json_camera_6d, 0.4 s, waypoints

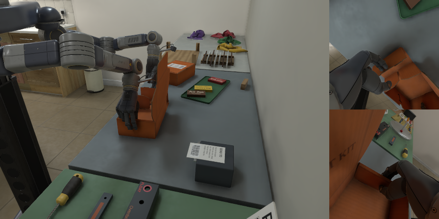R -120 64 897, 9 91 41, -20 42 -89, 4, tips 15 39 123, 24 58 124, 6 58 124, -10 44 55, -22 41 51. L -59 -128 1141, -17 84 -51, -10 -53 -84, 35, tips 15 -22 124, 23 -71 126, 6 -73 126, -10 -40 66, -21 -39 59. Base. Camera 539, -1 -88 -48
{"right": {"position": [-0.120, 0.064, 0.897], "rotation": [0.976, -0.002, -0.219, -0.198, 0.420, -0.886], "gripper": 0.004, "thumb": [0.015, 0.039, 0.123], "index": [0.024, 0.058, 0.124], "middle": [0.006, 0.058, 0.124], "ring": [-0.010, 0.044, 0.055], "little": [-0.022, 0.041, 0.051]}, "left": {"position": [-0.059, -0.128, 1.141], "rotation": [0.981, 0.089, -0.172, -0.100, -0.529, -0.843], "gripper": 0.035, "thumb": [0.015, -0.022, 0.124], "index": [0.023, -0.071, 0.126], "middle": [0.006, -0.073, 0.126], "ring": [-0.010, -0.040, 0.066], "little": [-0.021, -0.039, 0.059]}, "base": [0.000, 0.000, 0.000]}

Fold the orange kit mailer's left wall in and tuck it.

{"right": {"position": [-0.120, 0.072, 0.904], "rotation": [0.975, -0.004, -0.222, -0.199, 0.424, -0.884], "gripper": 0.000, "thumb": [0.017, 0.051, 0.118], "index": [0.022, 0.051, 0.122], "middle": [0.006, 0.051, 0.121], "ring": [-0.010, 0.044, 0.056], "little": [-0.021, 0.042, 0.052]}, "left": {"position": [-0.066, -0.095, 1.114], "rotation": [0.981, 0.085, -0.174, -0.119, -0.447, -0.887], "gripper": 0.036, "thumb": [0.015, -0.022, 0.124], "index": [0.023, -0.071, 0.125], "middle": [0.007, -0.073, 0.126], "ring": [-0.010, -0.041, 0.066], "little": [-0.021, -0.039, 0.059]}, "base": [0.000, 0.000, 0.000]}
